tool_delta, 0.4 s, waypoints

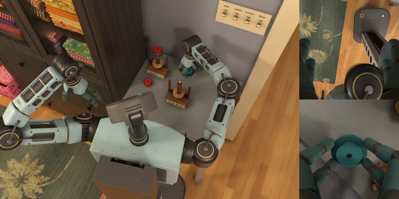R 150 1302 883, 0 100 1, -86 1 -52, 41, tips 19 -29 130, 19 29 131, -19 28 131, -19 -27 130. L -314 1034 583, 0 100 0, 97 0 -24, 112, tips 19 66 131, 19 -66 131, -19 -66 131, -19 66 131. Base. Camera 1361, -4 88 48, 100 4 0

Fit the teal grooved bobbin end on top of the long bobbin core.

R539558377499500556485t499512497i500481494m500481495r500518495 L500500500 B500500500
